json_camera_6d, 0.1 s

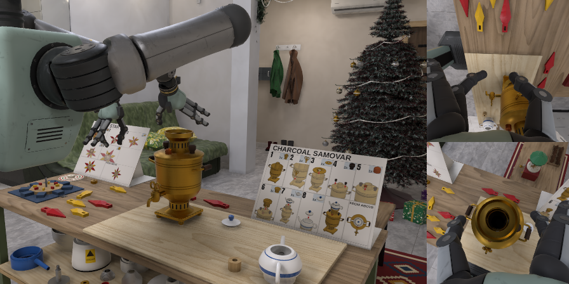R -122 -74 1290, 13 63 76, 99 0 -17, 120, tips 0 -70 145, 23 101 131, 0 68 147, -23 101 131. L -370 -1 1355, -1 98 18, 60 -14 79, 40, tips 0 30 145, 23 -100 131, 0 -28 146, -23 -100 131. Base. Camera 536, 1 -98 -19
{"right": {"position": [-0.122, -0.074, 1.290], "rotation": [0.103, -0.773, 0.626, 0.986, -0.002, -0.166], "gripper": 0.120, "thumb": [0.000, -0.070, 0.145], "index": [0.023, 0.101, 0.131], "middle": [0.000, 0.068, 0.147], "ring": [-0.023, 0.101, 0.131]}, "left": {"position": [-0.370, -0.001, 1.355], "rotation": [-0.802, -0.115, 0.586, 0.597, -0.138, 0.790], "gripper": 0.040, "thumb": [0.000, 0.030, 0.145], "index": [0.023, -0.100, 0.131], "middle": [0.000, -0.028, 0.146], "ring": [-0.023, -0.100, 0.131]}, "base": [0.000, 0.000, 0.000]}

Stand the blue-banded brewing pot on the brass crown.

{"right": {"position": [-0.121, -0.080, 1.289], "rotation": [0.103, -0.773, 0.626, 0.986, -0.003, -0.167], "gripper": 0.120, "thumb": [0.000, -0.070, 0.145], "index": [0.023, 0.103, 0.129], "middle": [0.000, 0.068, 0.147], "ring": [-0.023, 0.103, 0.130]}, "left": {"position": [-0.369, -0.001, 1.355], "rotation": [-0.802, -0.114, 0.586, 0.597, -0.138, 0.790], "gripper": 0.039, "thumb": [0.000, 0.029, 0.145], "index": [0.023, -0.103, 0.129], "middle": [0.000, -0.027, 0.146], "ring": [-0.023, -0.103, 0.129]}, "base": [0.000, 0.000, 0.000]}
